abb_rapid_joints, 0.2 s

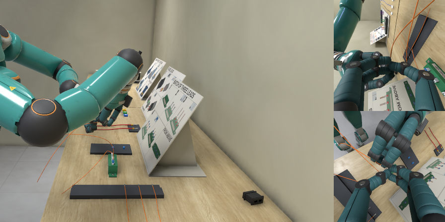R joints 70 42 -35 99 95 -91 1, 447 -36 167, -20 53 -83, 52 77 37, 0, tips 0 -4 145, 12 5 146, -12 3 145. L joints 61 58 -67 129 6 -20 54, 417 -44 164, 40 -88 -25, -3 25 -97, 0, tips 0 8 129, 12 -5 130, -12 -5 130. Torso joints 451. Base. Camera 421 -1020 435, 21 95 -22, 98 -19 9
T_ROB_R: MoveAbsJ [69.8,41.9,-35.1,98.6,94.9,-91.5,1.4], vmax, fine, tool0;
T_ROB_R: g_MoveTo 0.0;
T_ROB_R: Set_thumb [0.0,-4.5,144.7];
T_ROB_R: Set_index [11.5,5.3,146.2];
T_ROB_R: Set_middle [-11.5,3.4,145.5];
T_ROB_L: MoveAbsJ [61.1,57.6,-66.8,129.2,5.8,-20.4,54.0], vmax, fine, tool0;
T_ROB_L: g_MoveTo 0.0;
T_ROB_L: Set_thumb [0.0,7.7,129.2];
T_ROB_L: Set_index [11.5,-4.7,130.5];
T_ROB_L: Set_middle [-11.5,-4.6,130.2];
Set_torso [451.3];
Set_base [0.0,0.0,0.0];

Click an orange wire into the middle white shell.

T_ROB_R: Set_thumb [0.0,1.3,141.7];
T_ROB_R: Set_index [11.5,-1.3,143.5];
T_ROB_R: Set_middle [-11.5,-0.3,143.5];
T_ROB_L: g_MoveTo 0.5;
T_ROB_L: Set_thumb [0.0,4.3,126.8];
T_ROB_L: Set_index [11.5,-2.7,129.3];
T_ROB_L: Set_middle [-11.5,-2.9,129.1];
Set_base [0.0,0.1,0.0];
